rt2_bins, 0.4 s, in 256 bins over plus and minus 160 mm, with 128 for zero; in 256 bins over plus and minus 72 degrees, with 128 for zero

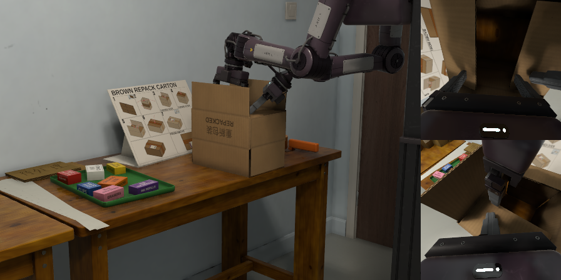R 429 110 213, 64 34 -69, 47 -88 0, 0. L 528 105 227, 15 10 -98, -98 16 -13, 110. Base. Camera -505 1778 520, 54 -82 -21, -84 -55 0

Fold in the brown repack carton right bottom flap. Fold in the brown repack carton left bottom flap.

0 126 128 127 128 126 126 255 125 129 115 128 129 128 0 128 128 128
